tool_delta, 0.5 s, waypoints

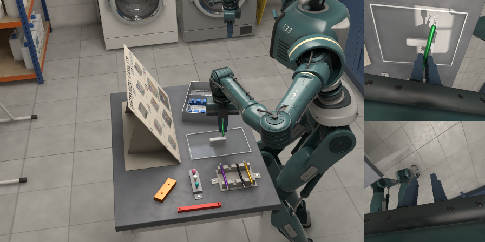R 161 1017 1970, 1 100 0, 18 -1 98, 26. L 88 1066 1354, 1 100 0, 100 -1 -1, 7. Base. Camera 1968, -3 60 80, 100 5 0

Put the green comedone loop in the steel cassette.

R500500500 L677478510499500516493 B500500500
